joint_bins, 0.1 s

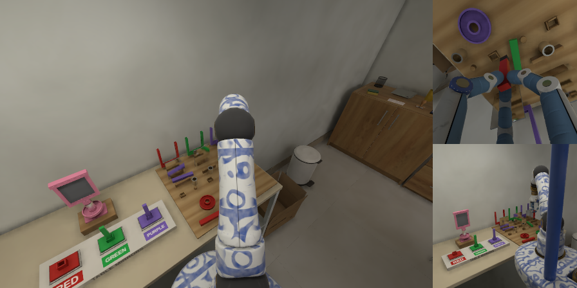R joints 33 43 -8 71 7 66 -71, 511 -346 1015, 1 0 -100, 87 49 1, 8, tips 0 -10 146, 10 6 146, -11 7 146. Torso joints 584. Base. Camera 9 101 1618, 62 -45 -65, -59 -81 0

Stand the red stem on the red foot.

121 118 128 140 127 126 135 0 128 128 128 128 128 128 128 128 128 128 128 128 128
